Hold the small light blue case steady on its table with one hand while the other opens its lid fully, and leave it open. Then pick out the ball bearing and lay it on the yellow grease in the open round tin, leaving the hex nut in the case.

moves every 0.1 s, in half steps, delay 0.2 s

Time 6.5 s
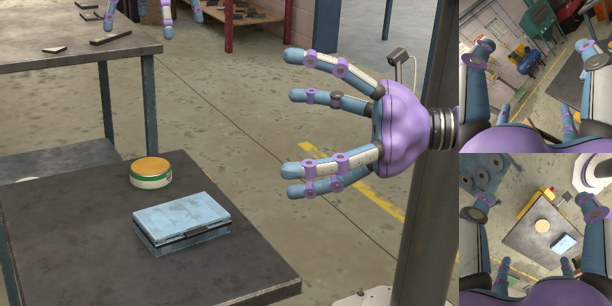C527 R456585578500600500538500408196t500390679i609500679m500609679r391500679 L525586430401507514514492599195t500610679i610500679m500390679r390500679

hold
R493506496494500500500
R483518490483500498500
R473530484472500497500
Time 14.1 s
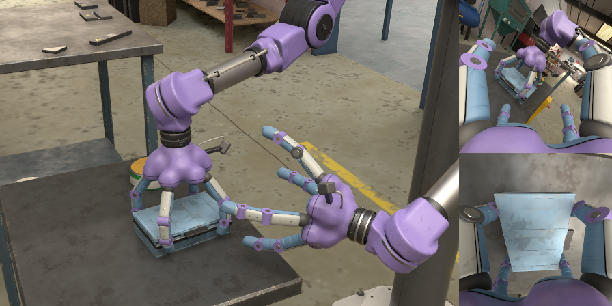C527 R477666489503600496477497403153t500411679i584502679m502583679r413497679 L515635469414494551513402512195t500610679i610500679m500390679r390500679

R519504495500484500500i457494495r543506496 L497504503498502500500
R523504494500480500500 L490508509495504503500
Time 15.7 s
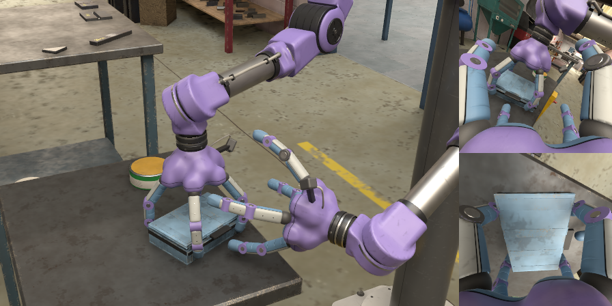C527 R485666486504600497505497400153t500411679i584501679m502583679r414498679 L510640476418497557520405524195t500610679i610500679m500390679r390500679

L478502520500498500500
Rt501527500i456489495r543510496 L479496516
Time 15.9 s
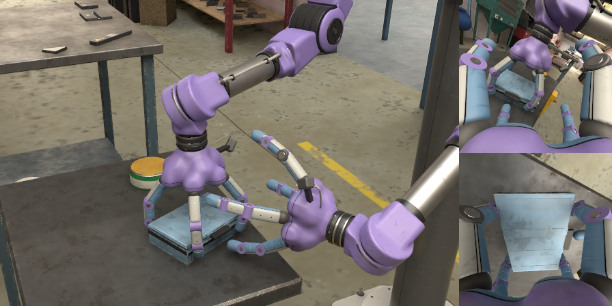C527 R485666486504600497505497400153t500411679i584501679m502583679r414498679 L508641477418498557520405524195t500610679i610500679m500390679r390500679

L486492512500500498500
L493488504500502498500
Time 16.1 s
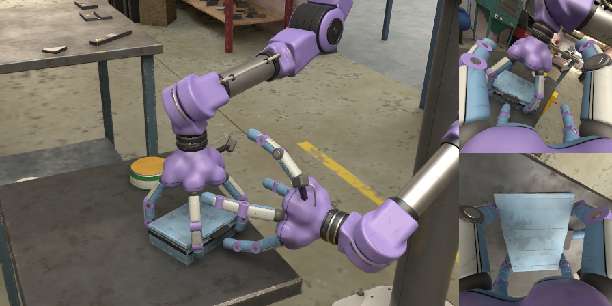C527 R485666486504600497505497400153t500411679i584501679m502583679r414498679 L506641480418498557520405524195t500610679i610500679m500390679r390500679

L499488502500504500500
R502506501 L500486500
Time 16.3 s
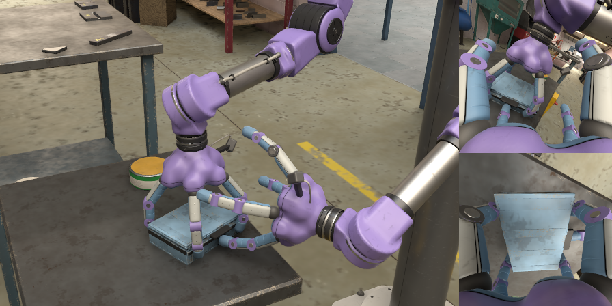C527 R485666486504600497505497400153t500411679i584501679m503583679r414498679 L505640480418498557519405525195t500610679i610500679m500390679r390500679

R502508501500498502500t501527500i456488494m494458495 L500484500m501504501
Rt501527500m493458495 L498484500m501506502
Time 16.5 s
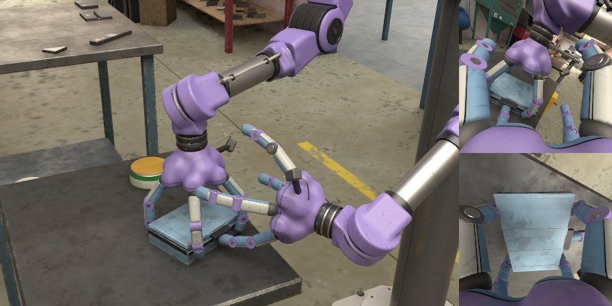C527 R485666486504600497505497400153t500411679i584501679m503583679r414498679 L505639480418498558519405524195t500610679i610500679m499387678r390500679

R500510502t501527500 L496484501m502510504
R500510502502500501500t501527500 L494482501500502502500m503513506
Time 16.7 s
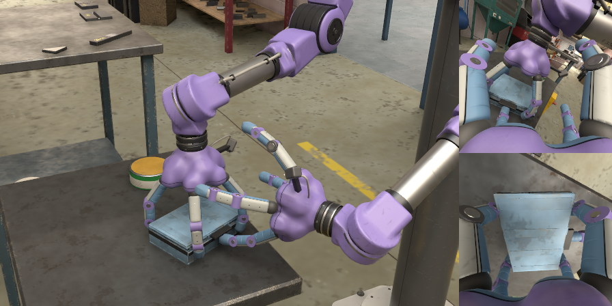C527 R485666485503600497506497400153t500411679i584500679m503583679r414498679 L505637481419498558519405524195t500610679i610500679m498382675r390500679

R500512502t501527500 L493482504m504517507
R502512501503500503500t502527500i456488494 L493484504499504502500m504522509
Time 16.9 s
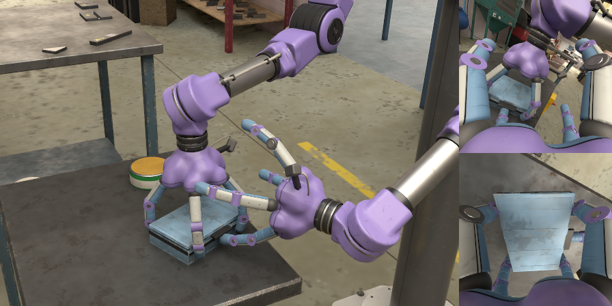C527 R485666485504600497506497400153t500411679i584500679m503583679r414498679 L505637481419498558519405524195t500610679i610500679m498379674r390500679

R503514505t502528500m492459495r542511495 L493484506499504502500m504527510
Rt502528500 L491482504499504502500m505531512
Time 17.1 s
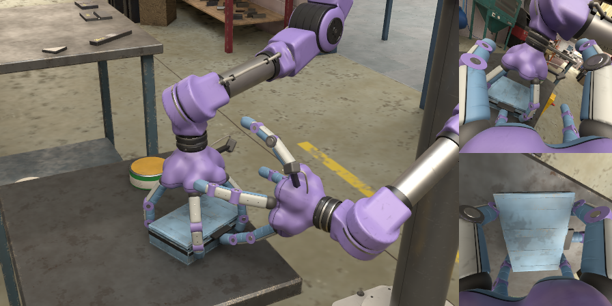C527 R485666485504600497506497400153t500410679i584500679m503583679r414498679 L504635481419498559519405523195t500610679i610500679m498375672r390500679

R503516503t502528500 L491480504m505535513
R505518503503500505500t502528500m491459496r542511496 L489478505499504504500m505539514
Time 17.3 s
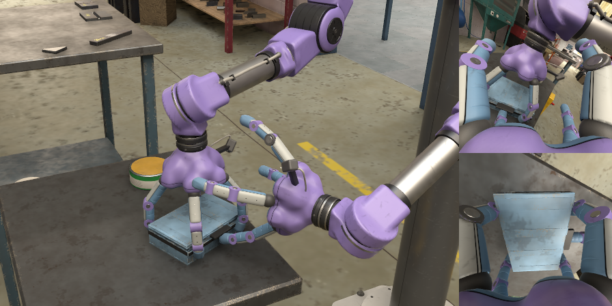C527 R485666485504600497506497400153t500410679i584500679m503583679r414498679 L504635481420499560518405523195t500610679i610500679m498374671r390500679

Rt500527500i456500495m497458495r544502495 L489478507501504506500m506543514
Lm506547515
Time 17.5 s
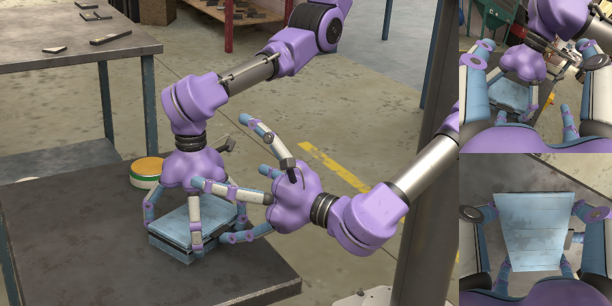C527 R485666485504600496506496400153t500410679i585500679m504583679r414498679 L504634482421500561518404524195t500610679i610500679m499373671r390500679

Lm503526506
Ri453494495m497457495r541506496 Lm500513503
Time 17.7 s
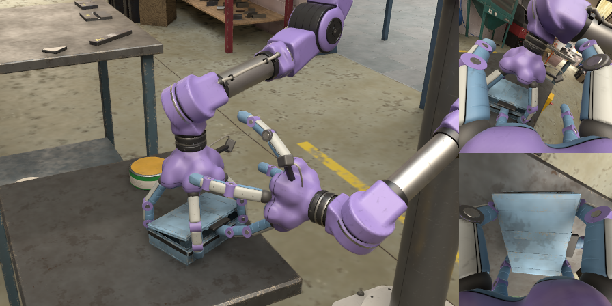C527 R485667485503600496506496400152t500412679i586503678m504583679r416496679 L502631482421499562519405523189t500610679i610500679m503401682r390500679

Lm499505501
Rt500522501i453491495r541509496 Lm498500500
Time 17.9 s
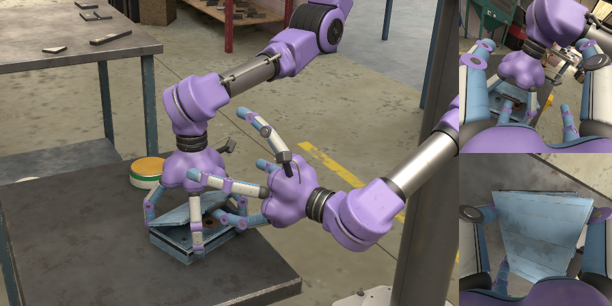C527 R485667485503600495507495400150t500414679i586505678m504583679r417495679 L502631482421498562520405523179t500610679i610500679m506411684r390500679

R505510503t500511501i476496500m498478500r521504500 Lm497496499
R503504503504502499500t500501500i500500501m500500501r501500500 Lm496493499
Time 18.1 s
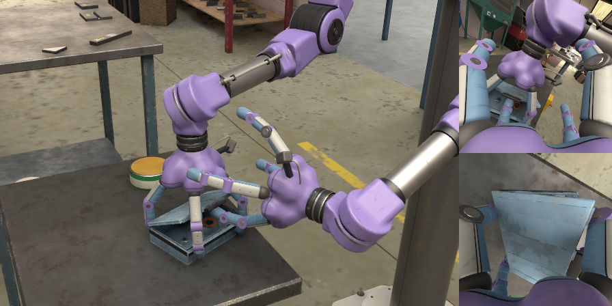C527 R485667485503600495507495400150t500414679i586505678m504583679r417495679 L502631482421498562520405523179t500610679i610500679m506411685r390500679

R503500503503502497500t500498500i502500500m500502500r498500500 Lm495492498
Rt500496500i504499500m500504500r496500500 Lm495491498
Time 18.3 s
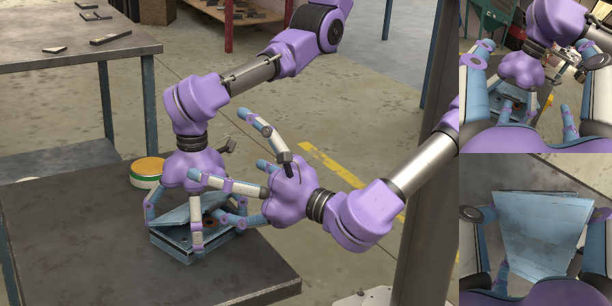C527 R485667485503600495506495400151t500414679i587505678m504584679r417495679 L502631482421498562520405523184t500610679i610500679m505406683r390500679

R502494501t500490500i509497500m499510500r487501500 Lm496491497
R502484500502500501500t500488500i513495500m497515500r483504500 Lm498492497
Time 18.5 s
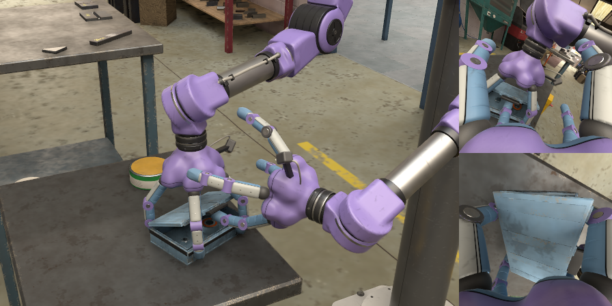C527 R485667486504600495506495400154t500413679i588506679m504586679r415495678 L502631482421498562520405523188t500610679i610500679m502402683r390500679

R498472500t500488499i510495500m497511499r488504500 Lm500494498
R497462503502500501500t500497500i504497500m498505499r496503500 L501500498
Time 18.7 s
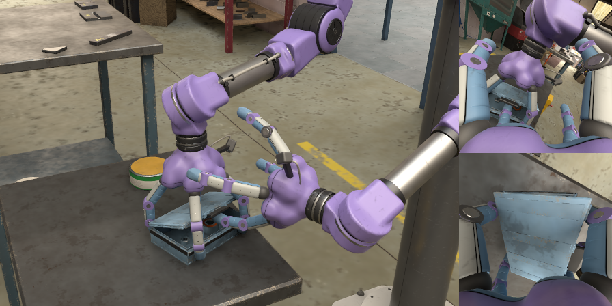C527 R485666486504600496506496400166t500406679i593504679m503592680r408495679 L502632482422498562521405523195t500610679i610500679m499396681r390500679

R493460506503502503500i500499500r501502500 Lm501498499
R488468509505502505500m499500500
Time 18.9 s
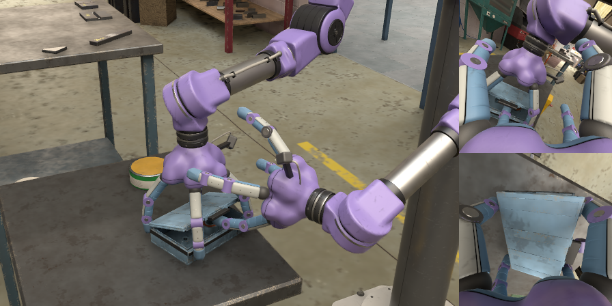C527 R485664486504600496506496400180t500400679i600502679m501599679r400498679 L502632483422498562521405523195t500610679i610500679m499393680r390500679

R486480512505500505500i499500500
R486490510
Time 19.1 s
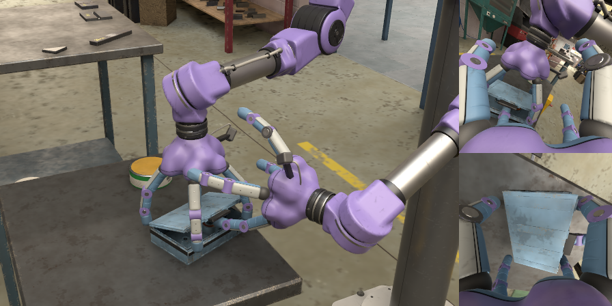C527 R484658486502600497505497400180t500400679i600501679m501599679r401499679 L502631482422498562521405523195t500610679i610500679m499391679r390500679

R492498508
Ri499499500
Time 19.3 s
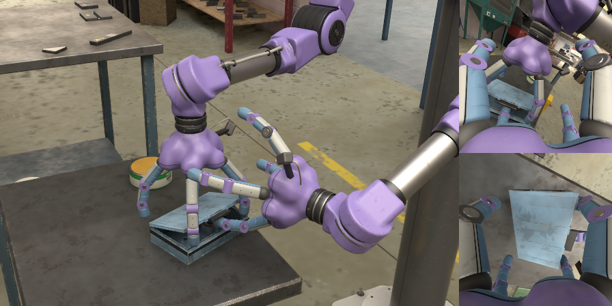C527 R483657487501600499505499400180t500401679i600501679m500600679r401500679 L502632482422498562521405523195t500610679i610500679m499391679r390500679

Rm500499500
hold
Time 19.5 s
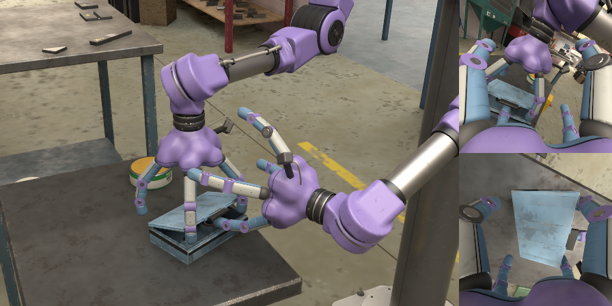C527 R482657488500600499505499400180t500401679i600501678m500600679r401500679 L502631482422498562521405523195t500610679i610500679m500391679r390500679

Ri499499501
hold
R501500504i498499501 L499506502
R501500506 L499514504500498500500
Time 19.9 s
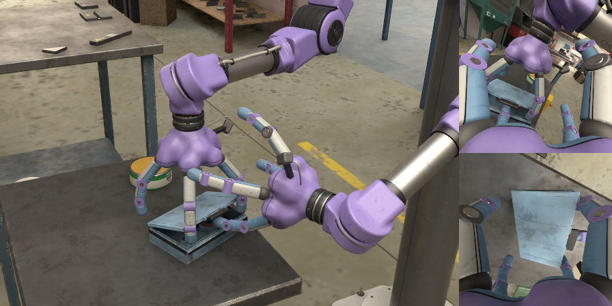C527 R482657488500600499505499400179t500401679i600500679m500599679r401500679 L502631482422498562521405523195t500610679i610500679m500391679r390500679

L500522506500496500500
Ri499500500 L500526506500494500500
